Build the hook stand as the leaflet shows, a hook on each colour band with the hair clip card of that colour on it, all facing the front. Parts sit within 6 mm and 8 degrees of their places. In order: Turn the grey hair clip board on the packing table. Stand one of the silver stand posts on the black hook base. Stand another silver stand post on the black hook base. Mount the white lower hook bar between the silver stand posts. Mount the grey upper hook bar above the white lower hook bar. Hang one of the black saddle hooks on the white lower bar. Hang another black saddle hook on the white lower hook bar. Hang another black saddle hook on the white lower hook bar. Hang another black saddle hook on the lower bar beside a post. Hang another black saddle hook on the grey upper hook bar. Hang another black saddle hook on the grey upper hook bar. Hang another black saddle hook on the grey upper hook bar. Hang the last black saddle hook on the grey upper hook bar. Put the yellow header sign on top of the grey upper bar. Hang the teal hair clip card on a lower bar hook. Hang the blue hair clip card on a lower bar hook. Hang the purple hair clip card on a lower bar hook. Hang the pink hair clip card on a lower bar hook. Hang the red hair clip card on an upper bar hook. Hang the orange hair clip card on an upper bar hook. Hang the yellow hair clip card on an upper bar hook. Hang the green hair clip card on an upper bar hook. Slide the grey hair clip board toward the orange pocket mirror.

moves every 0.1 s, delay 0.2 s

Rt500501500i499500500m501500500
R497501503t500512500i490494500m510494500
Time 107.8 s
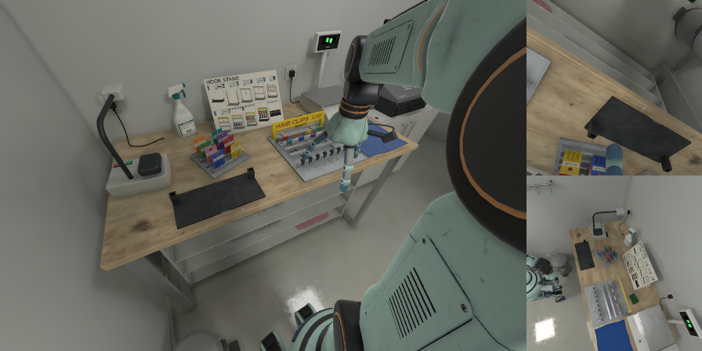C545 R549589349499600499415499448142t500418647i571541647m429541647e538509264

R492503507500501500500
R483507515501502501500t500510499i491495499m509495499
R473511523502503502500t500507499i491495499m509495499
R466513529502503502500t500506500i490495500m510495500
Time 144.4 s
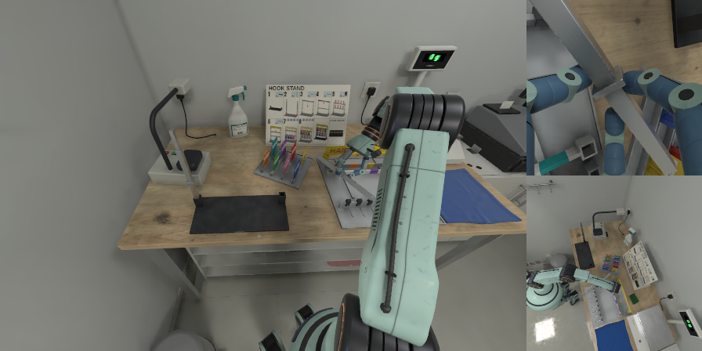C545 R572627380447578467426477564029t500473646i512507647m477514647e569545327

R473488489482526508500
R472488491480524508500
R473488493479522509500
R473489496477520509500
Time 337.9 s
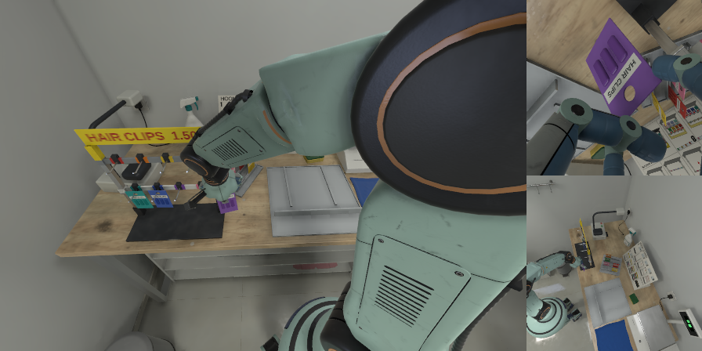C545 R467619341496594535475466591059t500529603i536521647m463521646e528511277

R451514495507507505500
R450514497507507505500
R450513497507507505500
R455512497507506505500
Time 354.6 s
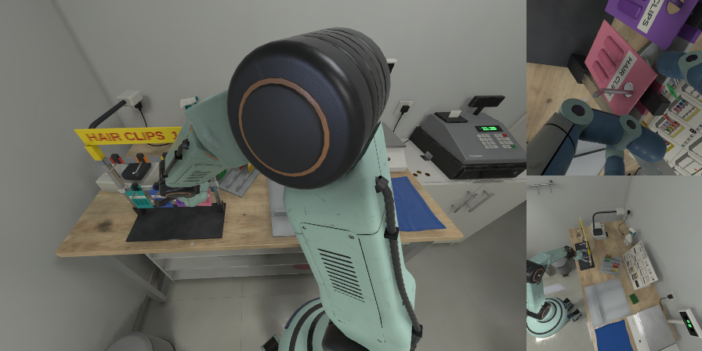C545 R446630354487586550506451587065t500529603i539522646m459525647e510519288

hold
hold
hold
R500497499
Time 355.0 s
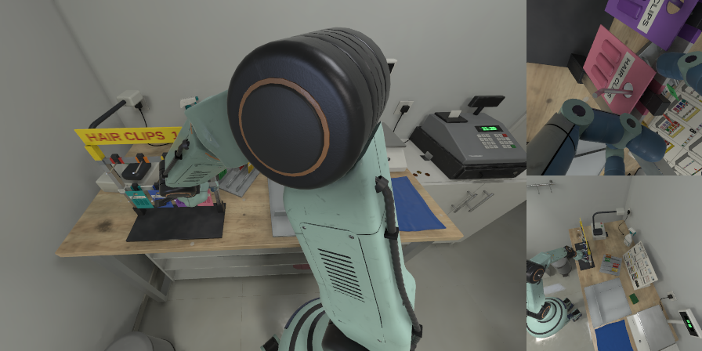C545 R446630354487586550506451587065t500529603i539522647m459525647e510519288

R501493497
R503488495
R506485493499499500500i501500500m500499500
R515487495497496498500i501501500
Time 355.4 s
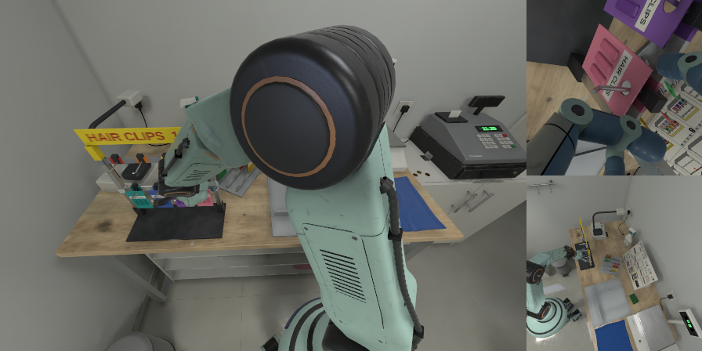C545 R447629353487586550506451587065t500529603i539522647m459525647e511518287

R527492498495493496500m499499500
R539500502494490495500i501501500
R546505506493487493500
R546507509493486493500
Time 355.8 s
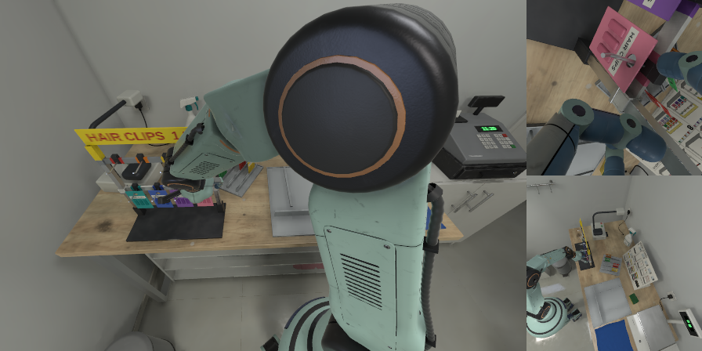C545 R453624351486588546500454589066t500529603i540523647m458524647e519515283

R542507513494485494500
R535508519495485495500
R528508526497485496500
R519509534500485498500
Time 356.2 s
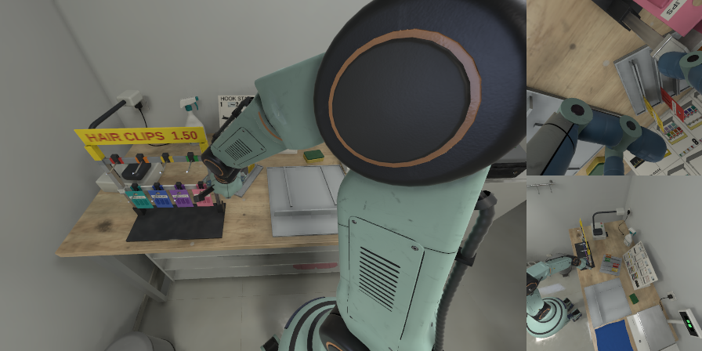C545 R473626355486593534477464590066t500529603i540523646m458524647e527513283

R512509540502484500500
R506509545503484501500
R501509549504484503500
R499509552505484504500
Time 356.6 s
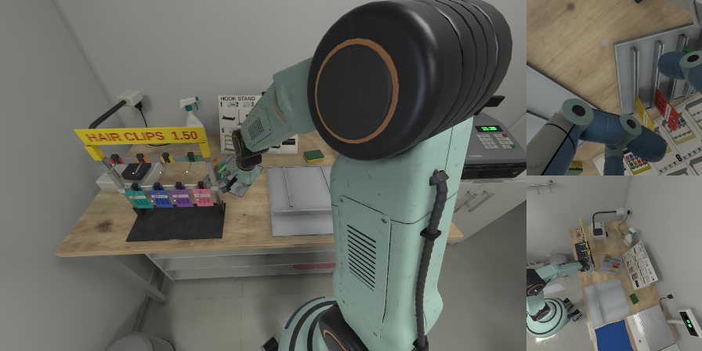C545 R482630369481594528456466583066t500529603i540523646m458524647e526515292

R498509552506485503500
R498509552506484503500
R498509551505484504500
R498509551505485504500
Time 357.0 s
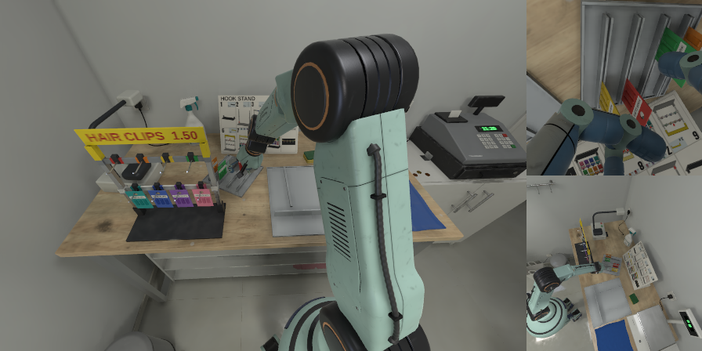C545 R481635394468591528438458567066t500528603i540523646m458524647e524527313

R498509550505485504500
R498508544505486504500
R498507538504488503500
R499504526503492502500
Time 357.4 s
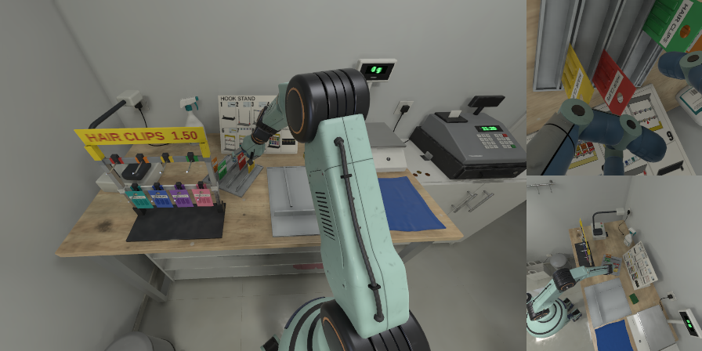C545 R481638414458587525429451551066t500529603i540523646m458524647e525537326

R499503515502496501500
R499501506502498501500
hold
R500500500500500500500
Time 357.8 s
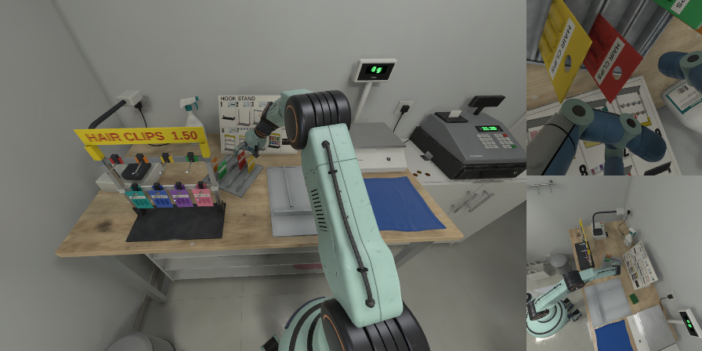C545 R480641426452585523425447539066t500528603i540523646m458524647e526548335

hold
hold
R500503500
R499507500500500499500
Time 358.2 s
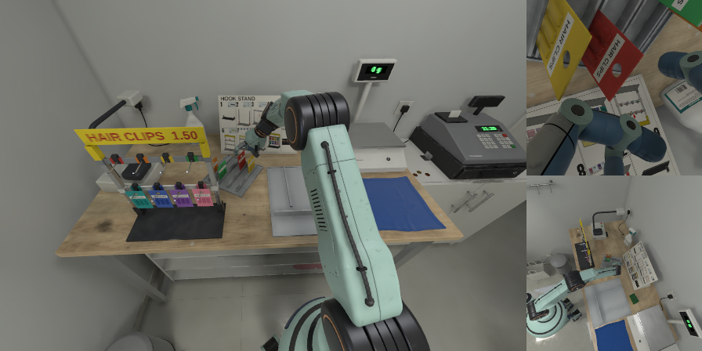C545 R480641427452585523425447538066t500529603i540523646m458524647e526549335

R499513500499500498500
R498516501499501498500
R498513501
R499508500500500499500
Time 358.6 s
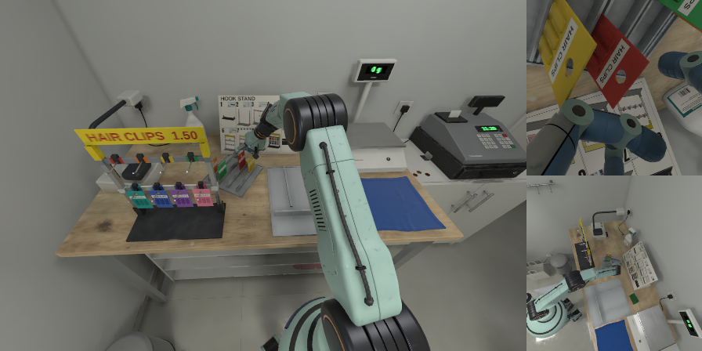C545 R479644427453585522424448538066t500529603i540523646m458524647e525550336

R500504500
hold
R500500500
hold
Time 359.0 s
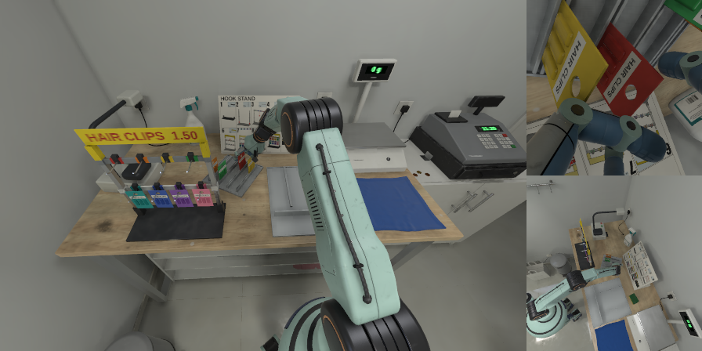C545 R479648427454586522423449539066t500529603i540523646m458524647e524553338

Ri497498500m504498500
hold
Rm504498500
Ri497499500m504498500
Ri497499500m504498499
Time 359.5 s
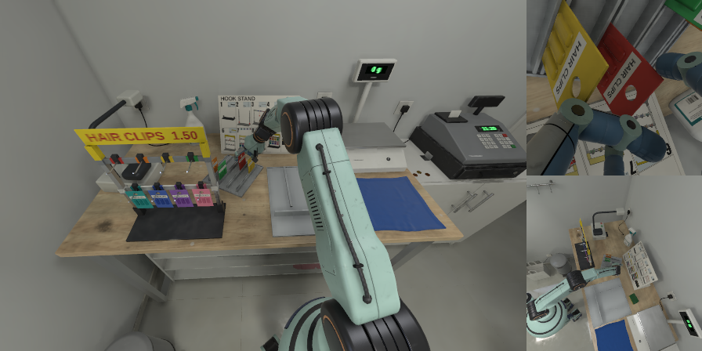C545 R479648427454586522423449539063t500529603i538522647m461522647e524552338

Ri497499500m504498500
Ri497499500m504498499
hold
Ri496499500m505499500
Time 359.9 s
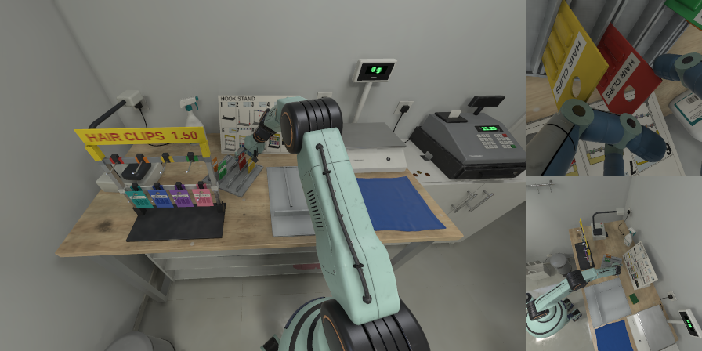C545 R479648427454586522423449539059t500529603i537521647m463521647e524552338

Rm505500500
Ri495500500
hold
hold
R500496500
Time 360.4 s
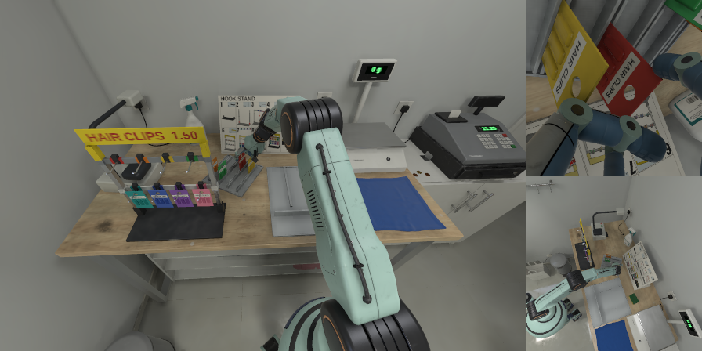C545 R479648427454586522423449539059t500529603i537521647m464521647e524552338

R500492500
R500484499
R499478497499501500500
R498471490499503500500
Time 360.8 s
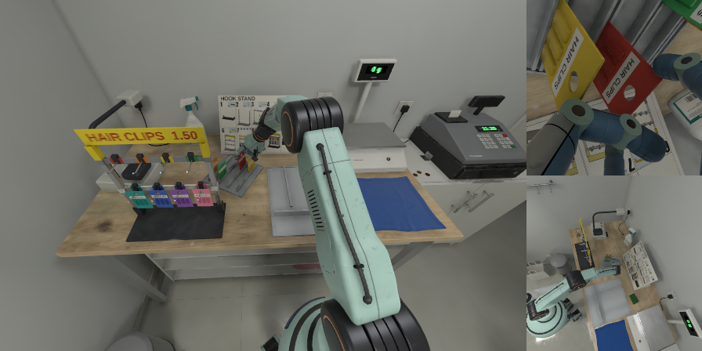C545 R479646427454586522423449539059t500529603i537521647m464521647e525552337

R497466482499505500500
R495460473499507501500
R495459469499508501500
R496460466498509501500
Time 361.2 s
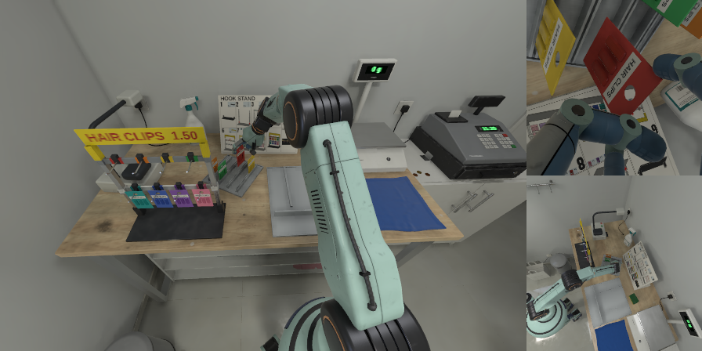C545 R478632421455586524426449544059t500528603i537521647m464521647e525539327

R497463464498509500500
R499465461499509500500
R501468458500509500500
R504472455501509500500
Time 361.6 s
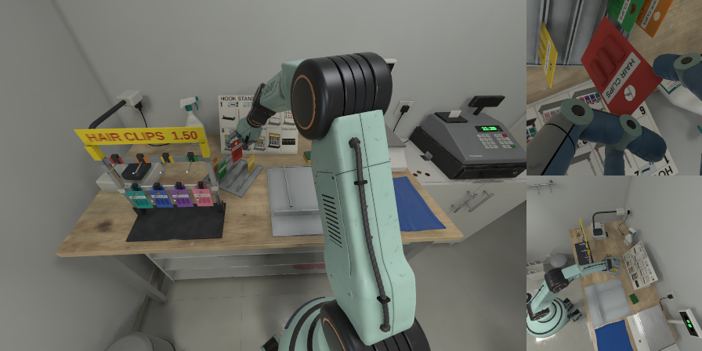C545 R477616408458586528432449553059t500529603i537521647m464521647e526527313

R505475453501509499500
R506477452501509499500
R505479451501509499500
R501481452501509499500
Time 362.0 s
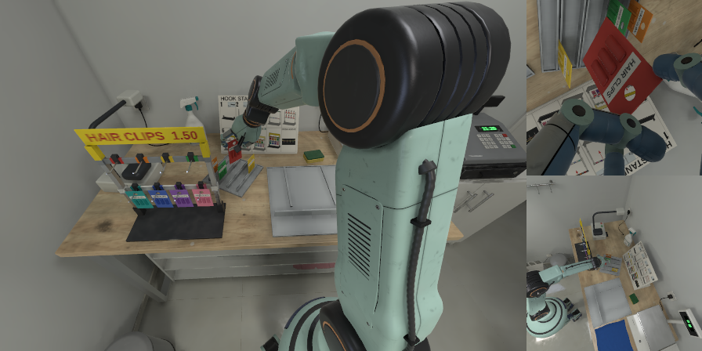C545 R478603389462585536441448561059t500528603i537521647m464521647e530515291

R495482453501509500500
R488483454501509500500
R482485457501509500500
R475486458500509501500
